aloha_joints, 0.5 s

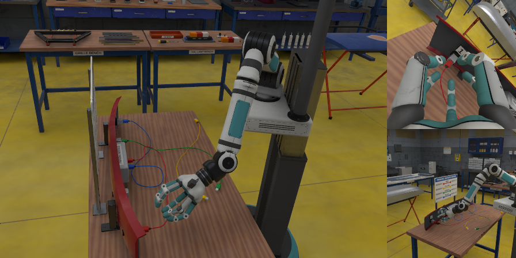R joints -71 51 98 59 -38 77, 419 635 140, 72 47 -51, 39 -88 -26, 50, tips 0 -33 147, 31 -10 146, 19 27 147, -19 26 147, -31 -11 147. Torso joints 786. Base. Camera 311 1441 910, 4 -87 -50, -99 -8 7
[-1.238, 0.891, 1.702, 1.032, -0.663, 1.339, 0.31, 0.000, -0.033, 0.147, 0.031, -0.010, 0.146, 0.019, 0.027, 0.147, -0.019, 0.026, 0.147, -0.031, -0.011, 0.147, 0.786, 0.000, 0.000, 0.000]

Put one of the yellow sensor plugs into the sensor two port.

[-1.087, 0.751, 1.964, 0.145, -0.582, 1.812, 0.31, 0.000, -0.033, 0.147, 0.030, -0.010, 0.147, 0.019, 0.026, 0.147, -0.019, 0.027, 0.147, -0.031, -0.011, 0.148, 0.786, 0.000, 0.000, 0.000]
